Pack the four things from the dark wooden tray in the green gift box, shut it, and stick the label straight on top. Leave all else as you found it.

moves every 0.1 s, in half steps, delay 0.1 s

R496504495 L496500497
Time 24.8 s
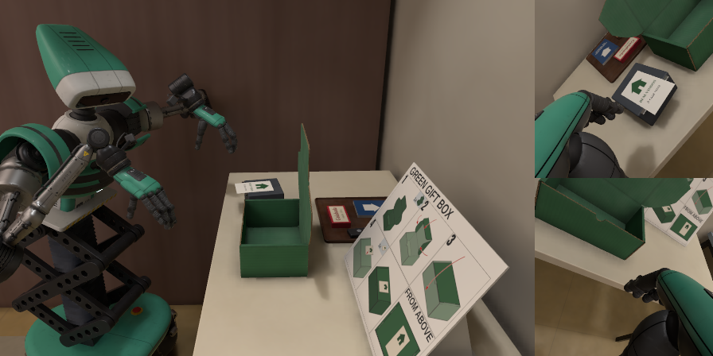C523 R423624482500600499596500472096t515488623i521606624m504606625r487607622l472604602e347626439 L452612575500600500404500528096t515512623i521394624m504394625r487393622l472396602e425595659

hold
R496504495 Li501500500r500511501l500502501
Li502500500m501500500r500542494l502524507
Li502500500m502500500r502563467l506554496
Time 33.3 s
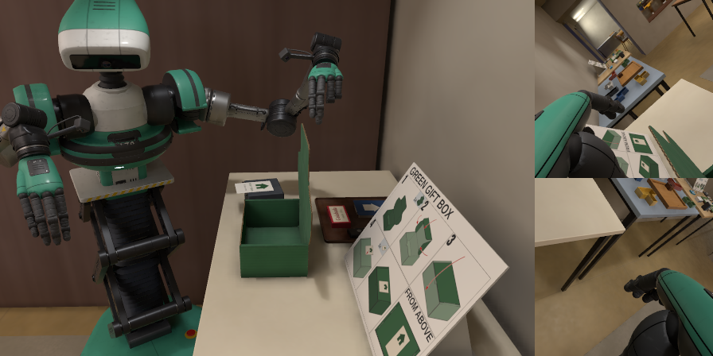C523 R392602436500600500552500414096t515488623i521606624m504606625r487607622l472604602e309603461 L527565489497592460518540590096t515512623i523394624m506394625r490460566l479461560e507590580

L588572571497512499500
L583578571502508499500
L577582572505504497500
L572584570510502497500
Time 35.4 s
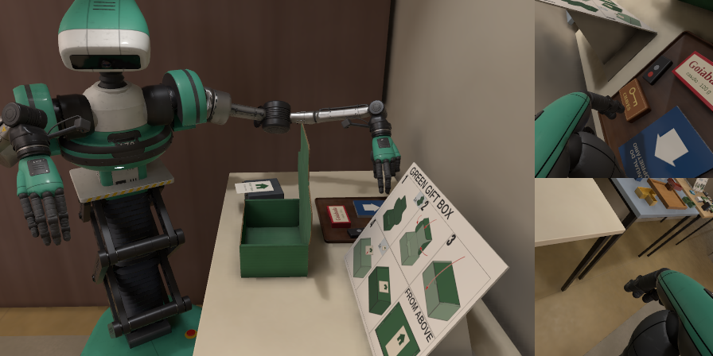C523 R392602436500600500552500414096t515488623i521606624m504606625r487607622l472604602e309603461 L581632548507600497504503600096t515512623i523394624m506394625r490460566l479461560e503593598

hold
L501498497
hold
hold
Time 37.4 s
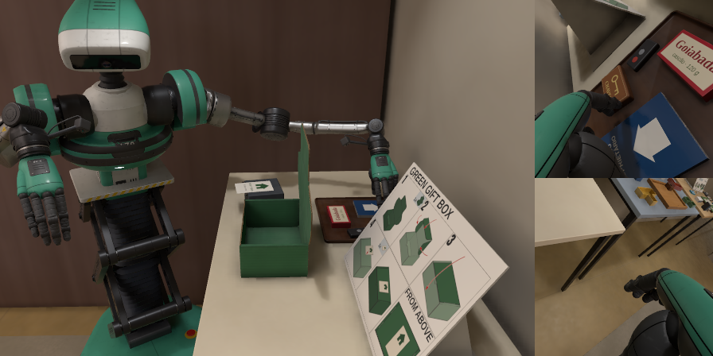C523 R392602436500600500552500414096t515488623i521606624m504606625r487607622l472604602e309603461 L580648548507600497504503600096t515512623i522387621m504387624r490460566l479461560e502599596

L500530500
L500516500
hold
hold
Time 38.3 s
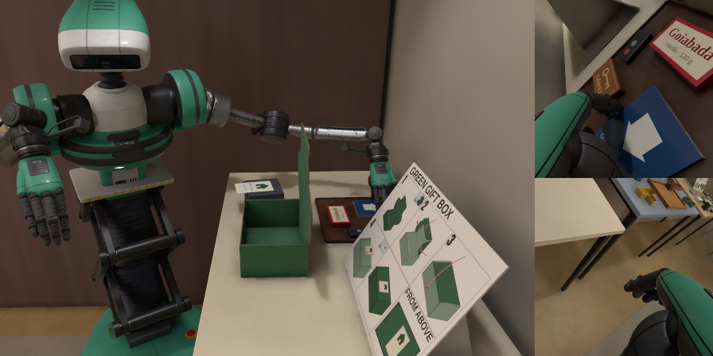C523 R392602436500600500552500414096t515488623i521606624m504606625r487607622l472604602e309603461 L580653548508600497504502600096t515512623i523397624m506394625r490460566l479461560e502601594

Lm500506500
Lm500506500
Lt500492502i500503500m500501500
Lt500486504i499505501m500503501r500500499l500500499
Lt500481504i499507501m500505501r500500497l501500497
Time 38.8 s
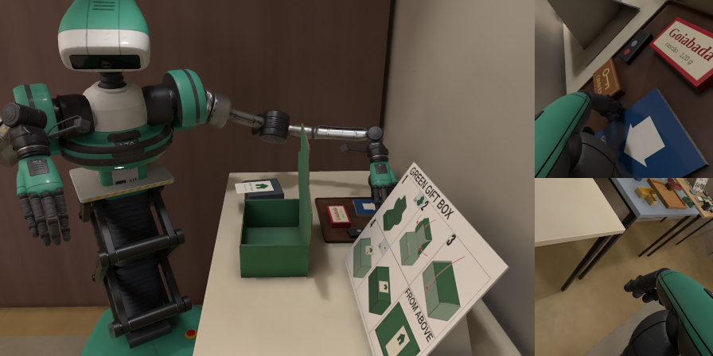C523 R392602436500600500552500414096t515488623i521606624m504606625r487607622l472604602e309603461 L580653548508600497504503600096t515513623i524399625m506399625r490460566l479461560e502601594

Lt500481504i499508502m500508501
Li500508502r500500497l501499497
Lt501483503r500500497l501500497
Lr500500497l500500498
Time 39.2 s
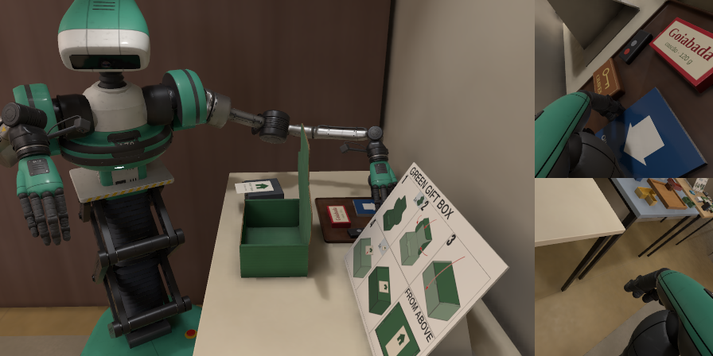C523 R392602436500600500552500414096t515488623i521606624m504606625r487607622l472604602e309603461 L580652548508600497504502600096t514511623i524399625m506399625r490460563l479460556e502601594

Lr500500497l500500498
hold
Lr500499497l500499498
L500498500
L500492500
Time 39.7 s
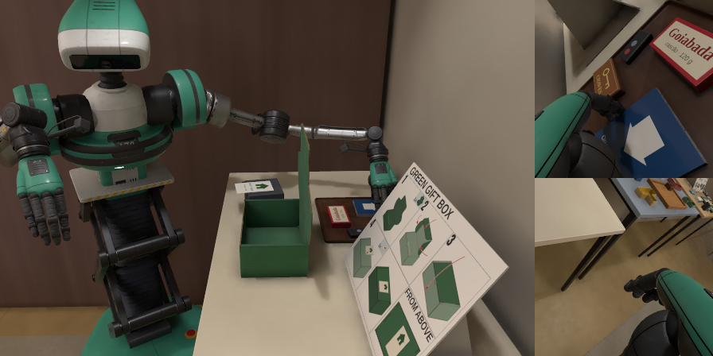C523 R392602436500600500552500414096t515488623i521606624m504606625r487607622l472604602e309603461 L580652548508600497504503600096t515510623i524399625m506399625r491460558l479460553e502601594

L499472498r499499498l500499498
L496448502500498500500
L487418506e498470541
L472398511r500498499e493468554
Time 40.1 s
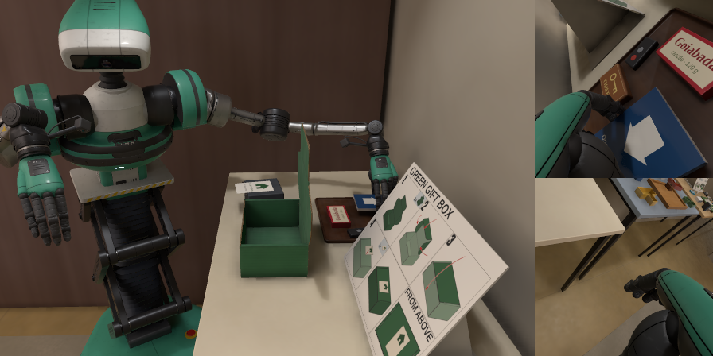C523 R392602436500600500552500414096t515488623i521606624m504606625r487607622l472604602e309603461 L580646548507600498503502600096t515510623i524399625m506399625r490459556l478459551e502599596

L458396514e484480559
L446406517e476502552
L432414520
L419412526
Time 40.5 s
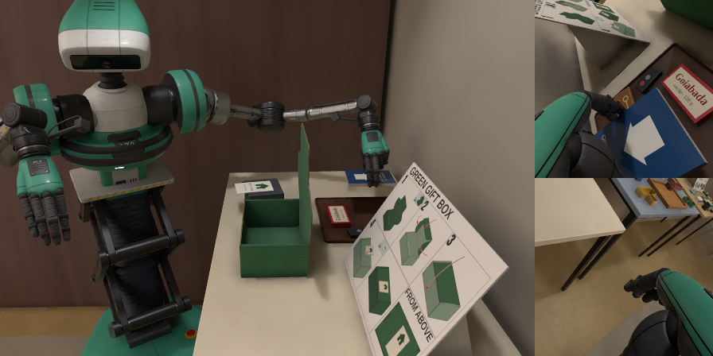C523 R392602436500600500552500414096t515488623i521606624m504606625r487607622l472604602e309603461 L571626551508600497503502600096t515510623i524399625m506399625r490457556l478458551e498596607

L406416530
L399418529
L393426523
L389432518e467518529
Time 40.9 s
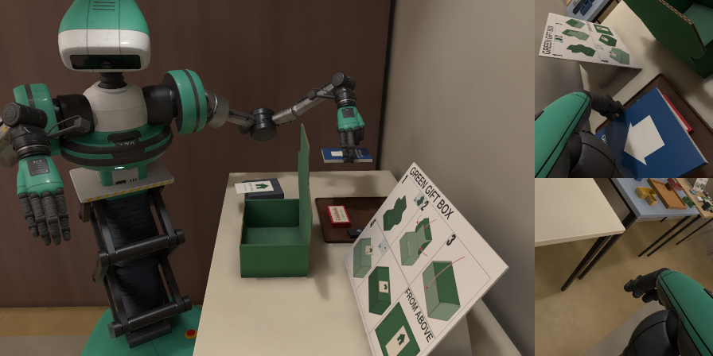C523 R392602436500600500552500414096t515488623i521606624m504606625r487607622l472604602e309603461 L549607557509600497503503600096t515510624i524399625m506399625r490457556l478458551e489606615

L385438511e465496546
L382440504e465486551
L380444491e472488538
L380450476e485498519
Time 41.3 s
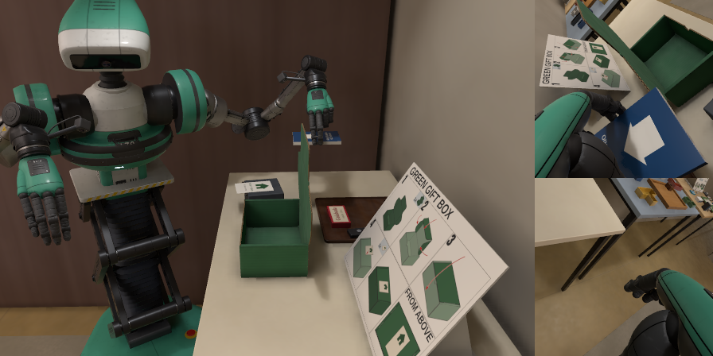C523 R392602436500600500552500414096t515488623i521606624m504606625r487607622l472604602e309603461 L526595558509600498503502600096t515510624i524399625m506399625r490457556l478458551e483605623

L382460459499500503500e497500504
L390468442499498503500e509492496
L403480423e522478494
L417492402499498503500e533460491
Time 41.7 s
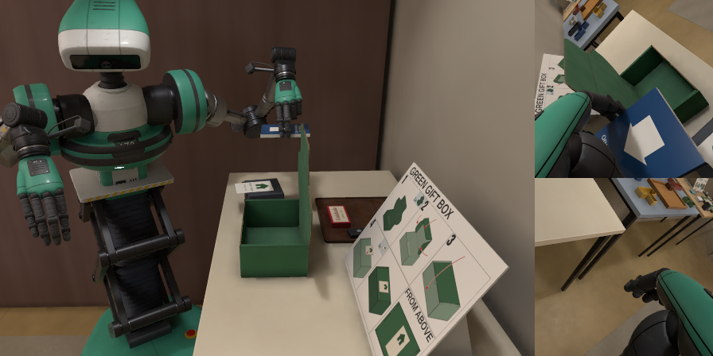C523 R392602436500600500552500414096t515488623i521606624m504606625r487607622l472604602e309603461 L506588549509600498502502600096t515510624i524399625m506399625r490457556l478458551e483604624

L437508388499496503500t500484503i499510502e544448481
L458520381498496501500e548438475
L476534378
L492544377496498500500
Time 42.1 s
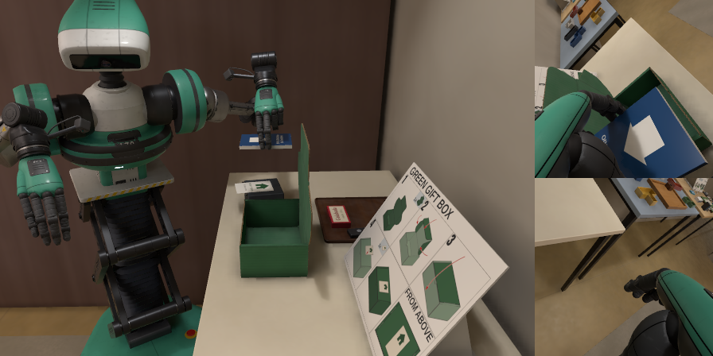C523 R392602436500600500552500414096t515488623i521606624m504606625r487607622l472604602e309603461 L494591527508600499500501600096t515510623i524399625m506399625r490457556l478458551e491594620

L505558382496496500500
L514570391
L518582405
L518596422496498500500
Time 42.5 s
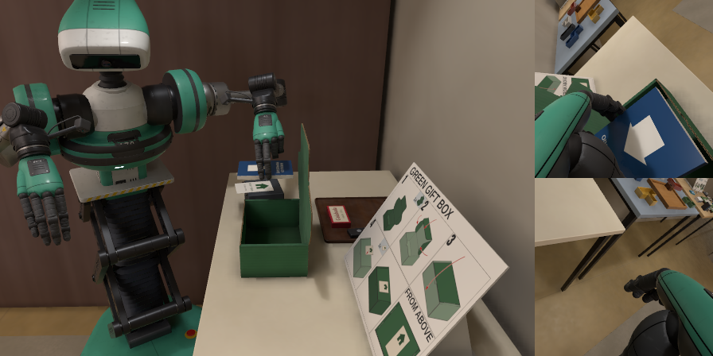C523 R392602436500600500552500414096t515488623i521606624m504606625r487607622l472604602e309603461 L494604504508600499498501600096t515510623i524399625m506399625r490457556l478458551e500576611

L516596446
L510580471
L506552488
L504524498
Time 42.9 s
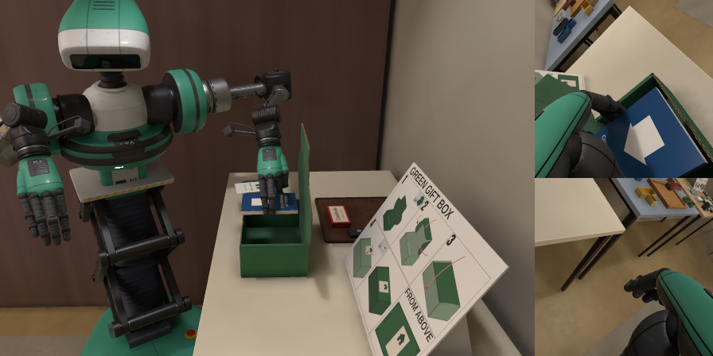C523 R392602435500600500552500414096t515488623i521606624m504606625r487607622l472604602e309603461 L496622494507600499497501600096t515510623i524399625m506399625r490457556l478458551e504568603

hold
hold
hold
L511518499t499485503
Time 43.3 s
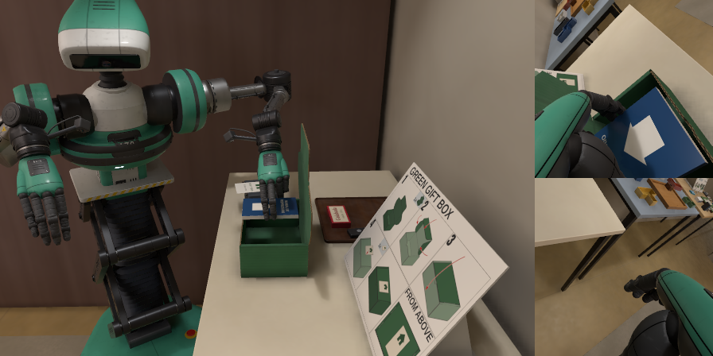C523 R392602436500600500552500414096t515488623i521606624m504606625r487607622l472604602e309603461 L497624494508600498497502600096t515510623i524399625m506399625r490457556l478458551e504568603

L521540501500502500500
L517558503
L507564501e505506491
L502566499e506502486
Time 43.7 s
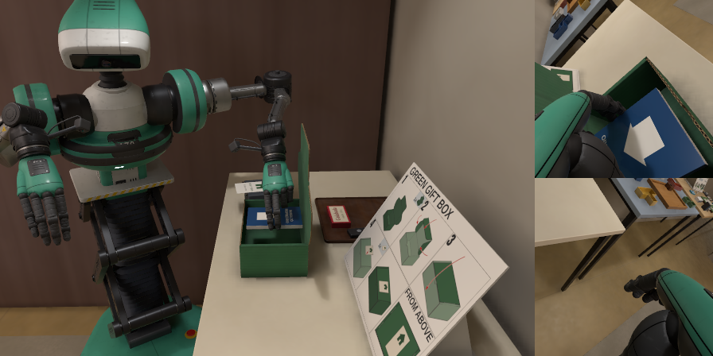C523 R392602436500600500552500414096t515488623i521606624m504606625r487607622l472604602e309603461 L499632494508600498498502600096t514511623i524400625m506399625r490457556l478458551e504569602

L500568500e506500481
L498560501e506500481
Re497496504 L498554501e506500481
L500542500
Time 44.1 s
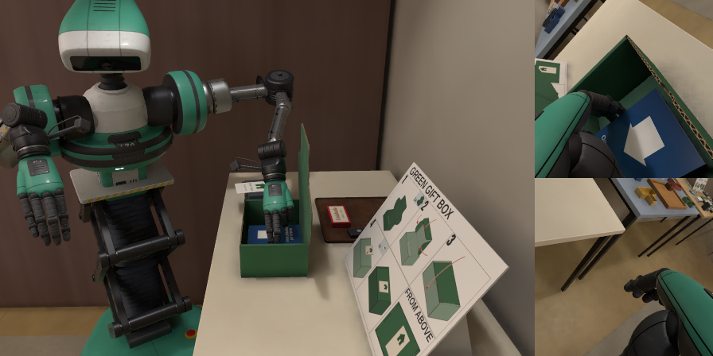C523 R392602436500600500552500414096t515488623i521606624m504606625r487607622l472604602e310603460 L499646494508600498498502600096t514511623i524400625m506399625r490457556l478458551e505569599

L500530500
L500518500
L500506500
Lt501484503
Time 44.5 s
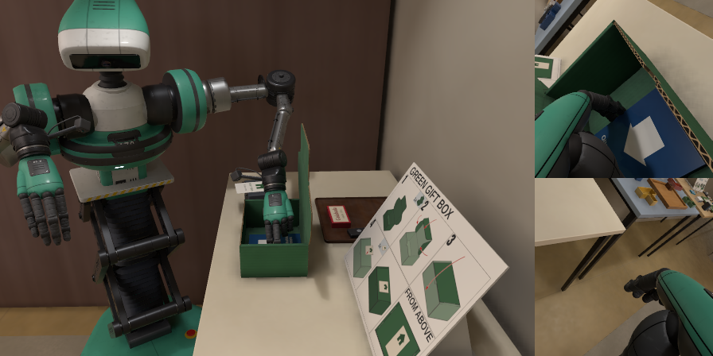C523 R392602436500600500552500414096t515488623i521606624m504606625r487607622l472604602e309603461 L500652494508600498498502600096t514511623i524400625m506399625r490457556l478458551e506569596

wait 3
L500500500t500492502i500504501m500504500
Lt499500500i500501500m500500501
Lt500501500i500499500m500499500
Lt500501500i500498500m500498500
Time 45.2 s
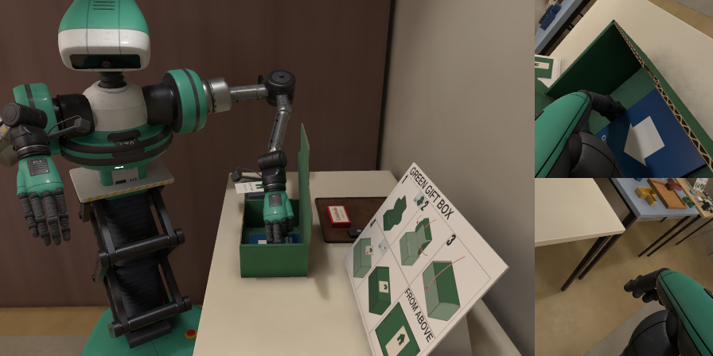C523 R392602436500600500552500414096t515488623i521606624m504606625r487607622l472604602e309603461 L500652494508600498498502600096t514512623i524399625m506399626r490457556l478458551e506569596

Lt500501500i500498500m500498500
L498494501t500502500i500498500m500497500
R500500500 L498470501t501502499i500497499m500497500r500501502l500501501
L499442503t501501500r500502504l500501503
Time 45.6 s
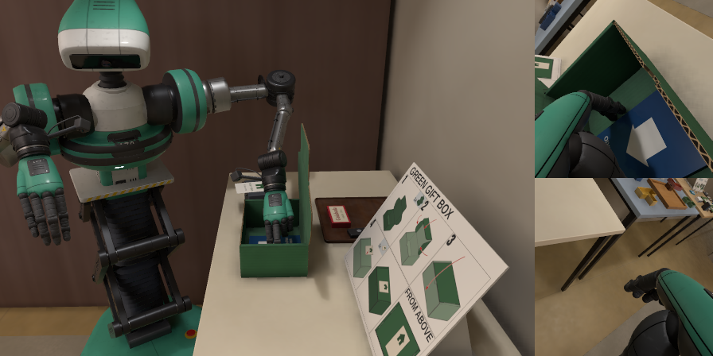C523 R392602436500600500552500414096t515488623i521606624m504606625r487607622l472604602e309603461 L499652494508600498498502600096t514513623i524396625m506396626r490457556l478458551e506569596

L498408505502502499500t501500500l500501503
L494384512506506499500t500498501m500499500r500501506l501501505
L492372520508510498500l500500504
L490372529512512497500l500500503
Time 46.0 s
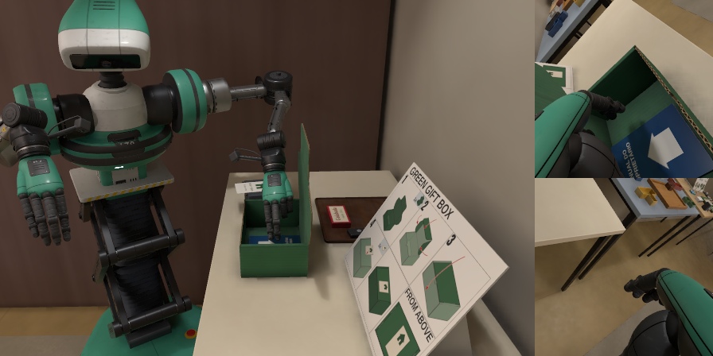C523 R392602436500600500552500414096t515488623i521606624m504606625r487607622l472604602e309603461 L499635495508600499500501600096t515514622i524395624m506394626r490459560l478460555e504570602

L488376539515516495500r500500502l500500502
L488378548518518496500r500500502
L490382556520518495500r500500502
L492384562523518493500l501500501
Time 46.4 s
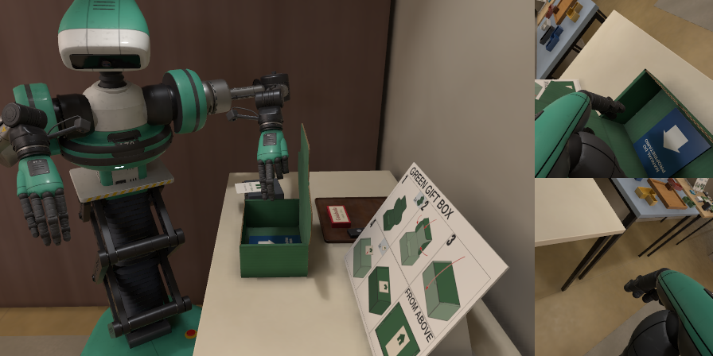C523 R392602436500600500552500414096t515488623i521606624m504606625r487607622l472604602e309603461 L497609503512599506510493599096t515512623i524394624m506394626r490459564l478460558e502570607

L499386567524520490500
L508390572524522490500l500501501
L519394575522524490500l500501501
L529398577521526488500
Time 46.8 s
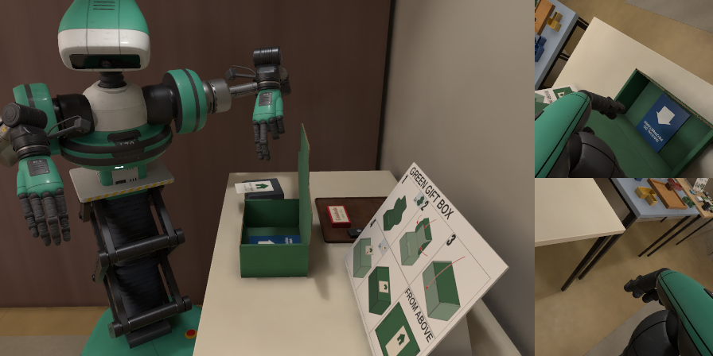C523 R392602436500600500552500414096t515488623i521606624m504606625r487607622l472604602e309603461 L497586517520596518523478595096t515512623i524394624m506394626r490459566l479461559e502566607

L543406579520528486500
L558414578517534485500
L577430576509540487500
L594450570504546489500
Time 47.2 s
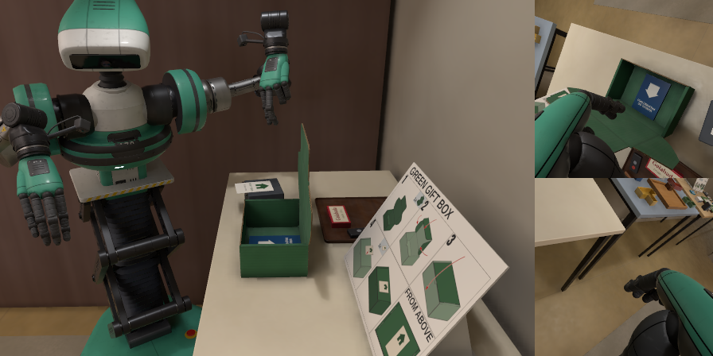C523 R392602436500600500552500414096t515488623i521606624m504606625r487607622l472604602e309603461 L506567533533592523539464585096t515512623i524394624m506394626r490459566l479461560e501562607

L609482556497554493500
L615514540488560499500
L608550521484560508500
L596576505484558512500
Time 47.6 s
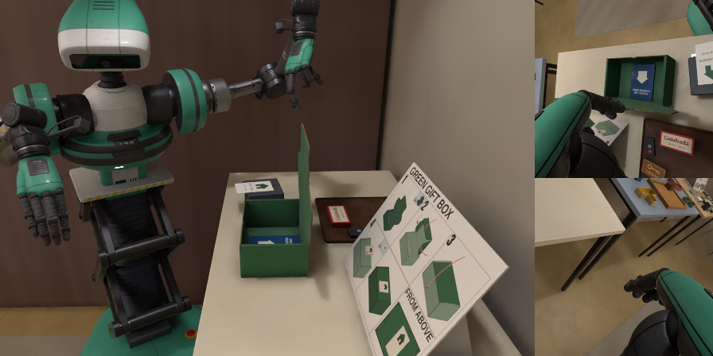C523 R392602436500600500552500414096t515488623i521606624m504606625r487607622l472604602e309603461 L529563544542591501570467564096t515512623i524394624m506394626r490459566l479461560e501567609

L580600490484556517500
L564612485485554519500
L549622481486548518500
L534626479488544517500e513488476
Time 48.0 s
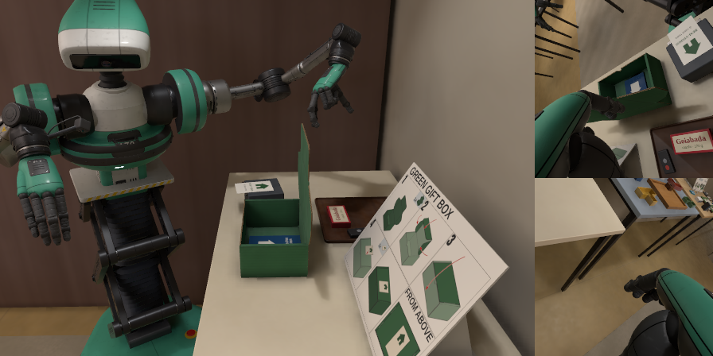C523 R392602436500600500552500414096t515488623i521606624m504606625r487607622l472604602e309603461 L543581541527594480591482538096t515512623i524394624m506394626r490459566l479461560e502568608

L523628478491538518500e516490468
L515628480492534515500
L510628484494530512500
L506624490497524508500
